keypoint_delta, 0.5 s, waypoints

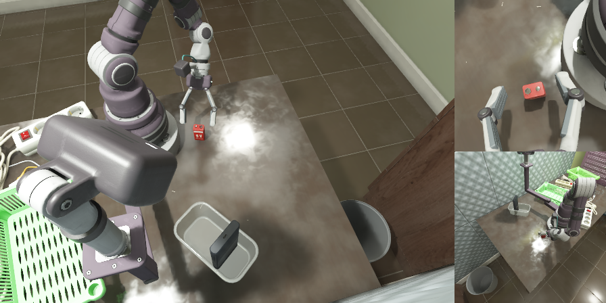R -69 543 426, -7 76 -64, -99 0 10, 58. Camera 1363, 0 85 53, 100 0 0

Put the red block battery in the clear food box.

R499531499501501503501501501
